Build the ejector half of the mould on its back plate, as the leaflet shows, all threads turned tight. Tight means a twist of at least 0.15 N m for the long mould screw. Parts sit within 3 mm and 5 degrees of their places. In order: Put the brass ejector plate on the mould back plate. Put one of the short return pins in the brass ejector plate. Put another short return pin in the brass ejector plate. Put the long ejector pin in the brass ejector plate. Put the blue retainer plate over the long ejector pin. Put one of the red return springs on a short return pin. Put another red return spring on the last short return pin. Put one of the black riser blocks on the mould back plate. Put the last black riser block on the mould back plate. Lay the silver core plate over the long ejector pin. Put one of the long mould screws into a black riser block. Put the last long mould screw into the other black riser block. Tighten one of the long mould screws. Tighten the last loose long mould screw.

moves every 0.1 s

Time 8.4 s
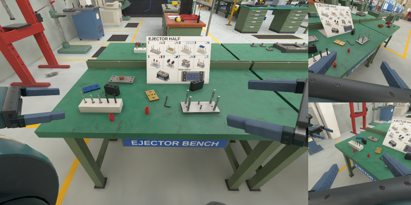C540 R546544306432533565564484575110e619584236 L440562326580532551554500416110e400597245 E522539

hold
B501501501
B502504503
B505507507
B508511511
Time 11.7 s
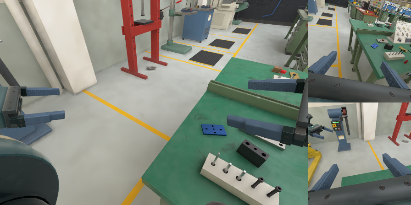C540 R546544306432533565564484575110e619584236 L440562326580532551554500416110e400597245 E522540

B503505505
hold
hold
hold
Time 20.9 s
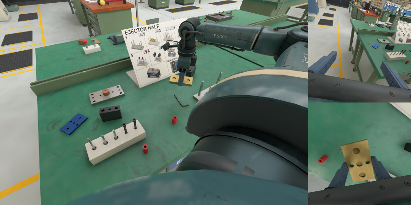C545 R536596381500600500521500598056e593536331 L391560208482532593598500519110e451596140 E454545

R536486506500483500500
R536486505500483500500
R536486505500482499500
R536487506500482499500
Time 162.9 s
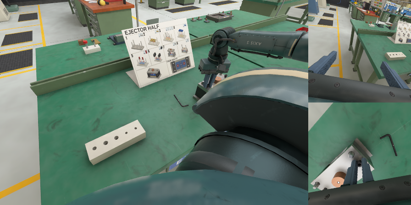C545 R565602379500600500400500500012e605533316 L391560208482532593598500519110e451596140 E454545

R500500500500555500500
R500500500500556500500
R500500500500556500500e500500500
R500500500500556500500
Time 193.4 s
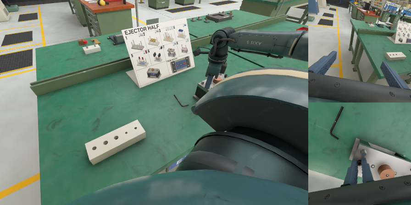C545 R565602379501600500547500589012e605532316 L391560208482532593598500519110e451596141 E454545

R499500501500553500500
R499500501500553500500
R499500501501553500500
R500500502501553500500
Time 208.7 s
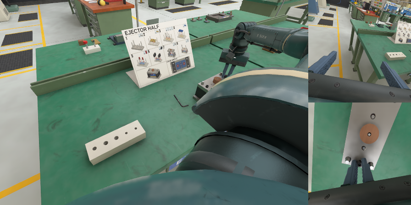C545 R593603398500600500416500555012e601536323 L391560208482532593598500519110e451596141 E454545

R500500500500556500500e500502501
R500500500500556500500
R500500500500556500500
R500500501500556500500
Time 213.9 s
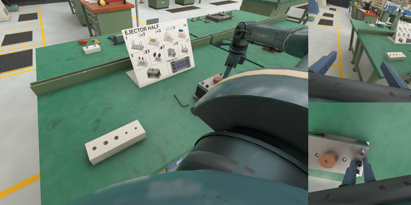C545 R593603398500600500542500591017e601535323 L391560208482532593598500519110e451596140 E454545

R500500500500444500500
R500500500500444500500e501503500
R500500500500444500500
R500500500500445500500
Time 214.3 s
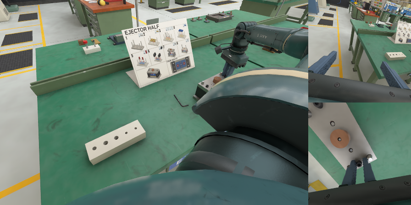C545 R592603398500600500461500592017e601536323 L391560208482532593598500519110e451596140 E454545

R501500500499445499500
R500499500500444500500
R500500500500444500500
R500500500500444500500
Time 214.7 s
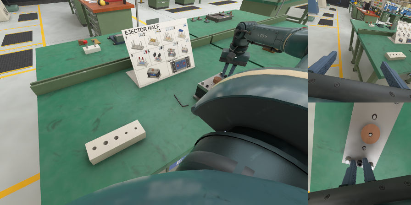C545 R593603398500600500406500534017e601535323 L391560208482532593598500519110e451596141 E454545

R500500500500456500500e501503500
R500500500500478500500
hold
hold
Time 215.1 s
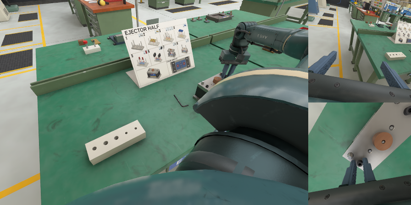C545 R593603398500600500400500504017e601536323 L391560208482532593598500519110e451596141 E454545

R500500500500501500490
hold
hold
hold
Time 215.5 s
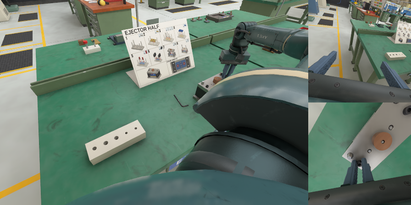C545 R593603398500600500400500505012e601536323 L391560208482532593598500519110e451596141 E454545

R500500500500512500500
R500500500500534500500
R500500500500550500500
R500500500500555500500
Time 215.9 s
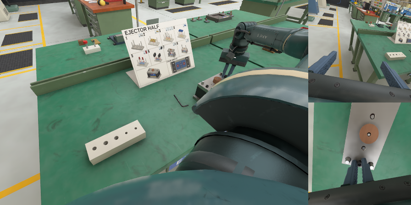C545 R593603398500600500417500555012e601536323 L391560208482532593598500519110e451596141 E454545

R500500500500556500500
R500500500500556500500e501503499
R500500500500556500500
R500500501500556500500
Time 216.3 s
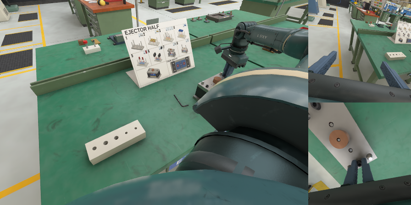C545 R593603398500600500485500599012e601536323 L391560208482532593598500519110e451596141 E454545

R500500501500556500500
R500500501500556500500
R500500501501556500500
R500500501501556500500
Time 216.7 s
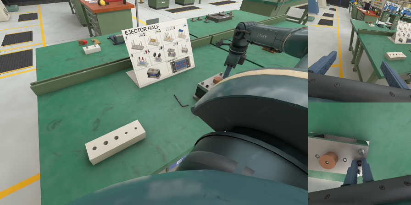C545 R593603398500600499563500578012e601535323 L391560208482532593598500519110e451596141 E454545

R500500501500556500500
R500500501500556500500e500502501
R500500501501556500500
R500500502501556500500
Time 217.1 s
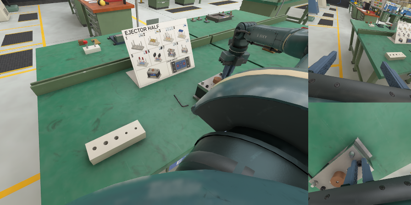C545 R592603398500600499600500505012e601535323 L391560208482532593598500519110e451596141 E454545

R500500502501556500500
R501500502501556499500
R501500502500556499500e500502499
R501500501501556500500
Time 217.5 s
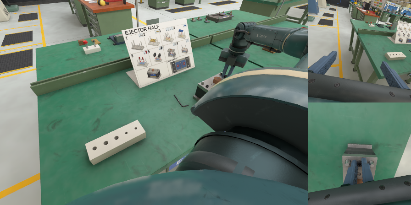C545 R592603398500600499571499430012e600535323 L391560208482532593598500519110e451596141 E454545

R501500501501556500500
R501500501500556500500
R501500501500556500500
R501500501500556500500
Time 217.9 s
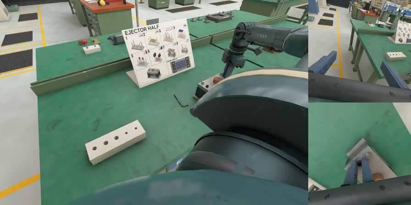C545 R592603398500600500496500400012e600535323 L391560208482532593598500519110e451596141 E454545

R501500501500556499500e500502500
R501500501500556499500
R501500501500556500500
R501500501501556500500
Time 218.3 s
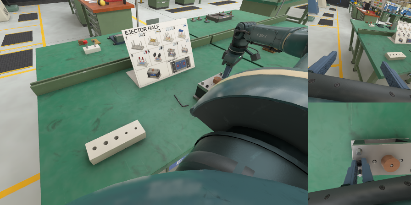C545 R592603398500600499423500436012e600535324 L391560208482532593598500519110e451596141 E454545

R501500501501543500500
R501500501500521500500
R501500501500506500500
hold
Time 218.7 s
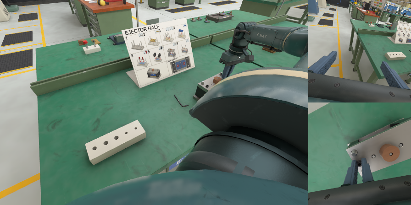C545 R592603398500600499408500461012e600534324 L391560208482532593598500519110e451596141 E454545

hold
R501500501500500499510
R501500501500500499505
R500500500
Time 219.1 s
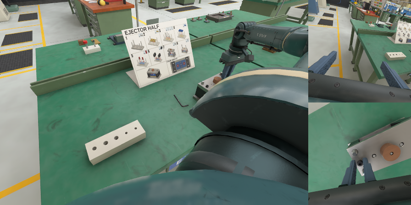C545 R593603398501600499408500461017e600534324 L391560208482532593598500519110e451596140 E454545

hold
R500500499500487500500
R500500500500465500500
R500500500500450500500e501503500
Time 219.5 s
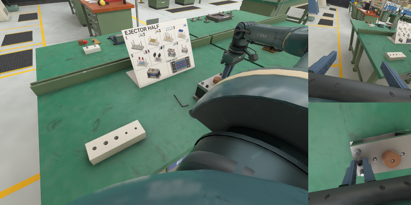C545 R593603398501600500426500433017e600534324 L391560208482532593598500519110e451596141 E454545

R500500500500445500500
R499500500500444500500
R500500500500444500500
R500500500500444500500
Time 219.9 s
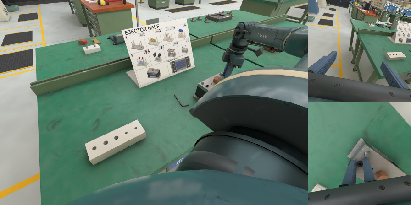C545 R593603398500600500489500401017e600535323 L391560208482532593598500519110e451596140 E454545

R500500500500444500500
R500500500499444500500e500503500
R500500500499444500500
R500500500500444500500
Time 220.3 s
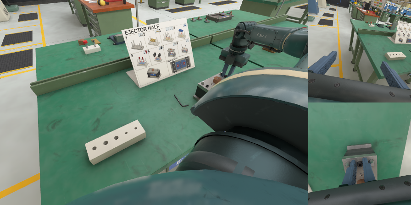C545 R593603398500600499574499432017e600535323 L391560208482532593598500519110e451596140 E454545

R500500500500444500500
R500500500500444500500
R500500500500444500500
R500500500500444500500e501502500
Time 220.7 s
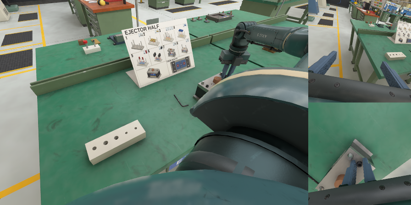C545 R593603398500600499600500509017e600535323 L391560208482532593598500519110e451596140 E454545

R500500500500444500500
R499500500500444500500
R500500500500444500500
R500499500500444500500
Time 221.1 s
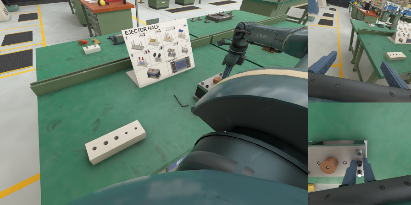C545 R593603398500600500560500580017e601535323 L391560208482532593598500519110e451596141 E454545

R500500500500444500500
R500500500500444500500e501503500
R500500500500445500500
R500500500500444500500
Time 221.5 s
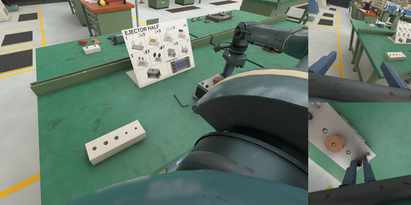C545 R592603398500600500482500598017e601536323 L391560208482532593598500519110e451596141 E454545

R501500500499444499500
R500500500499444500500
R500500500500444500500
R500500500500444500500e501502499
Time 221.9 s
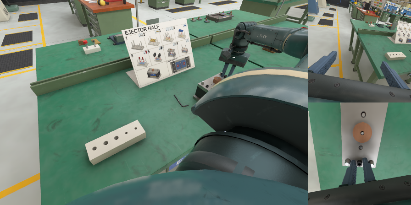C545 R593603398500600500415500553017e601535323 L391560208482532593598500519110e451596141 E454545

R500500500500444500500
R500500500500456500500
R500500500500479500500
hold
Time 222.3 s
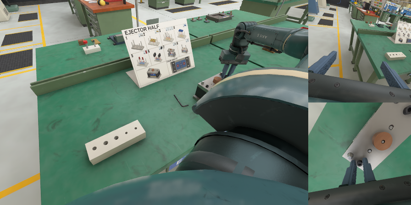C545 R593603398500600500400500505017e601536323 L391560208482532593598500519110e451596141 E454545

hold
R500500500500500500490
hold
hold
hold
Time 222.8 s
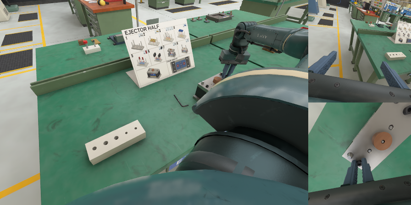C545 R592603398500600500400500505012e601536323 L391560208482532593598500519110e451596141 E454545

R500500500500513500500
R500500500500535500500
R500500500500550500500
R500500500500555500500e500501501
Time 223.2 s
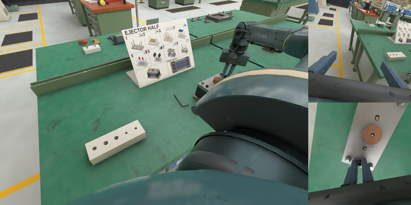C545 R593603398500600500412500547012e601535323 L391560208482532593598500519110e451596141 E454545

R500500500500556500500
R500500500500556500500
R500500500500556500500
R500500500500556500500e500501501
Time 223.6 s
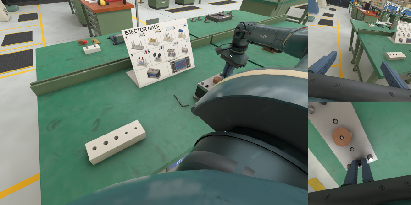C545 R593603398500600500475500597012e601535323 L391560208482532593598500519110e451596141 E454545

R500500501500556500500
R500500501500556500500
R500500501501556500500
R500500501501556500500e501501500
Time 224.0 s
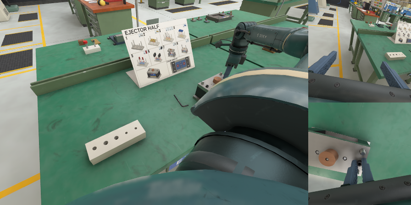C545 R593603398500600499555500584012e601535323 L391560208482532593598500519110e451596141 E454545

R500500501501556500500
R500500502501556500500
R500500502501556500500
R500500502501556500500
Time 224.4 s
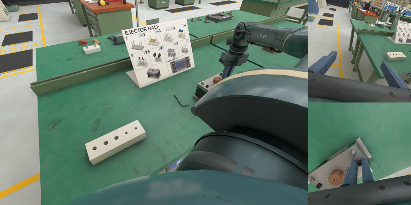C545 R593603398500600499599500516012e601535323 L391560208482532593598500519110e451596141 E454545

R500500502501556500500e501503500
R501500502501556500500
R501500502501556500500
R501500502500556500500
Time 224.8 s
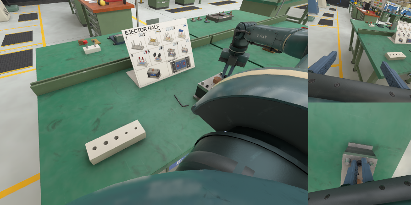C545 R592603398500600499578500438012e601535323 L391560208482532593598500519110e451596141 E454545

R501500502500556499500
R501500502501556499500
R501500501501556499500
R501500501501556500500e501501500
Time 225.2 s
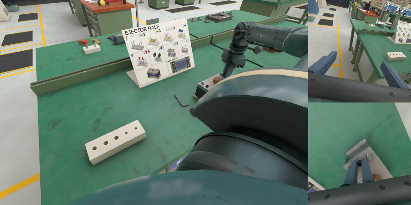C545 R592603398500600499506499400012e600535323 L391560208482532593598500519110e451596141 E454545

R502500501500556500500
R501500501500556500500
R501500501500556500500
R501500501500556500500
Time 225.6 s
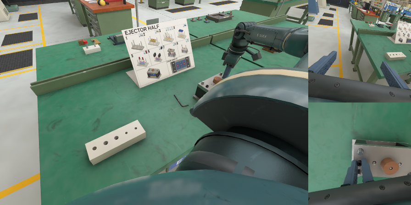C545 R592603398500600499431500428012e600535324 L391560208482532593598500519110e451596141 E454545

R501500500500544500500
R501500500500522500500
hold
hold
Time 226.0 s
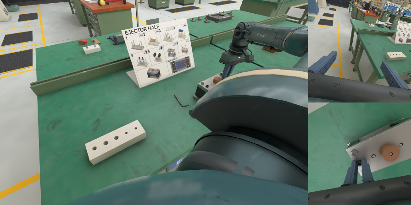C545 R592603398500600500408500461012e600534324 L391560208482532593598500519110e451596141 E454545

R501500500500500500510
R501500500500500500505
R500500500500496500500
R499500500500477500500e501503499
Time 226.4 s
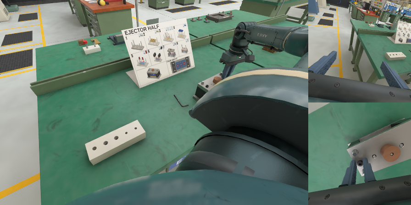C545 R593603398500600500409500459017e600534324 L391560208482532593598500519110e451596141 E454545

R500500500500456500500
R500500500500446500500
R500500500500444499500
R500500500500444499500
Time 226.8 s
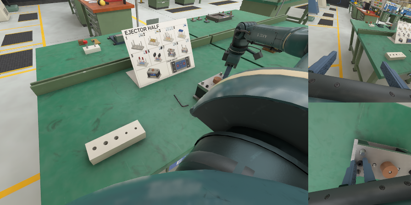C545 R593603398500600500459500409017e600535323 L391560208482532593598500519110e451596141 E454545

R500500500500444500500
R500500500500444500500e501503500
R500500500500444500500
R500500500500444500500
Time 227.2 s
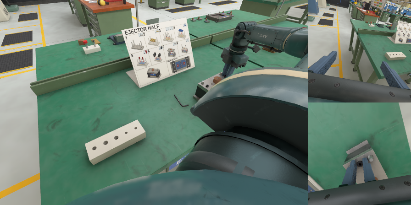C545 R593603398500600500540500408017e601535323 L391560208482532593598500519110e451596140 E454545

R500500500500444500500
R500500500500444500500
R500500500500444500500
R500500500500444500500
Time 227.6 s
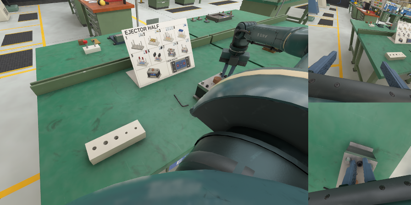C545 R593603398500600500595500468017e600535323 L391560208482532593598500519110e451596140 E454545

R500499500500445499500e501504501
R500499500500445499500
R500500500500444500500
R501501500499444500500
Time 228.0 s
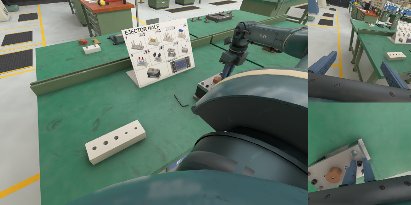C545 R593602398501600500587500549017e601535323 L391560208482532593598500519110e451596140 E454545

R500500500499444500500
R499500500500444500500
R499500500500444500500
R500500500500444500500
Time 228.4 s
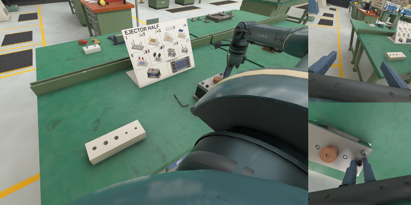C545 R593603398501600500523500597017e601535323 L391560208482532593598500519110e451596140 E454545

R500500500500444500500e501504501
R500500500500444500500
R500499500499444500500
R501500500499444500500
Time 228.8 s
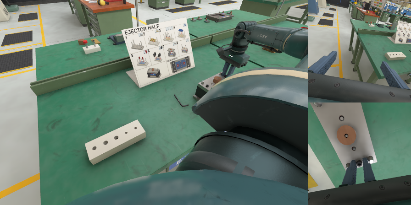C545 R593602398500600500443500582017e601536323 L391560208482532593598500519110e451595140 E454545

R500500500500444500500
R500500500500444500500
R500500500500448500500
R500500500500467500500
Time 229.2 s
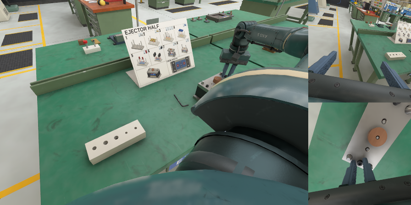C545 R593602398500600500401500516017e601535323 L391560208482532593598500519110e451596140 E454545

R500500500500488500500
hold
R500500500500500500490
hold
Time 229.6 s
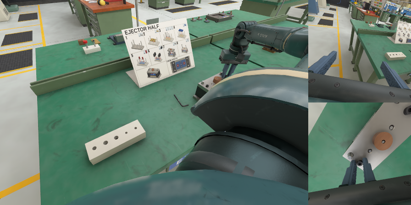C545 R593602398500600500400500505017e601535323 L391560208482532593598500519110e451595140 E454545

hold
hold
R500500500500504500500
R500500500500524500500
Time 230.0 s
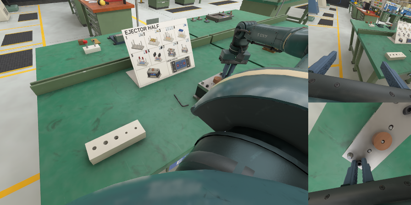C545 R593602398500600500400500507012e601535323 L391560208482532593598500519110e451595140 E454545

R500500500500544500500e501503500
R500500500500554500500
R500500500500556500500
R500500500500556500500
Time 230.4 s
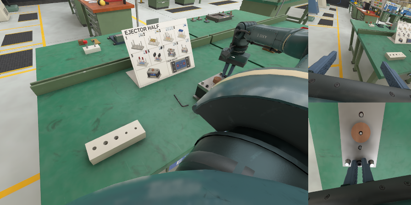C545 R593602398500600500430500572012e601536323 L391560208482532593598500519110e451596140 E454545

R500500500500555500500
R500500500500555500500
R500500501500556500500e500502500
R500500501500557500500
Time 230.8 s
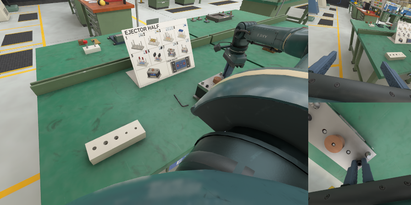C545 R593603398500600499506501600012e601535323 L391560208482532593598500519110e451596141 E454545

R500500501501556500500
R500500501501556500500
R500500501500556500500
R500500501500556500500
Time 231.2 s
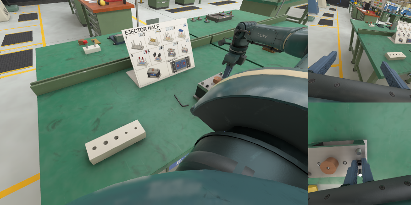C545 R593603398500600499578500563012e600535323 L391560208482532593598500519110e451596141 E454545

R500500501501556500500e501502501
R500500502501556500500
R500500502501556500500
R501500502501556499500
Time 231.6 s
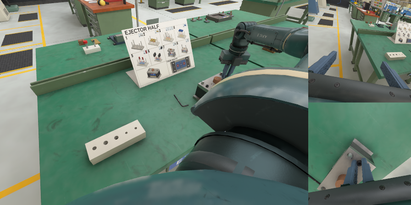C545 R592603398500600499599500485012e601535323 L391560208482532593598500519110e451596141 E454545

R501500502500556499500
R501500501501556500500
R501500501501556500500e502502498
R501500501501556500500
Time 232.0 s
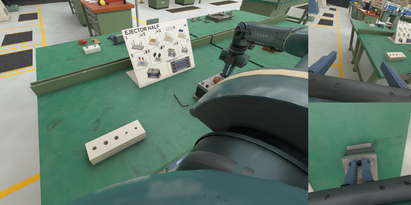C545 R592603398500600500555500417012e601535323 L391560208482532593598500519110e451596141 E454545

R501500501500556500500
R501500501500556500500
R501500501500556500500
R501500501500556500500
